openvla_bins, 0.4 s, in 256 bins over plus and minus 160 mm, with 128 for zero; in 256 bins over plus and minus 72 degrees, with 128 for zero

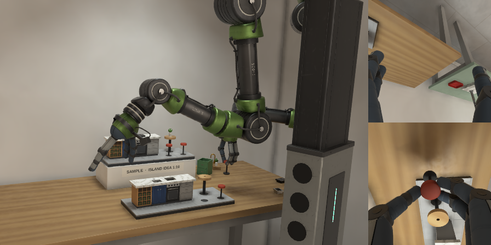R 183 163 1699, -4 98 18, 49 17 -85, 21, tips 0 -20 145, 12 19 146, -12 18 147. L -206 110 1140, -38 85 37, -54 12 -83, 126, tips 0 75 145, 12 -74 147, -12 -74 147. Base. Camera 580, 4 -99 -17

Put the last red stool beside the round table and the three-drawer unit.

87 122 67 129 119 127 13 128 128 128 128 128 128 128 128 128 128 128 128 128 128 128 255 128 128 128 128 128 128 128 128 128 128 128 128
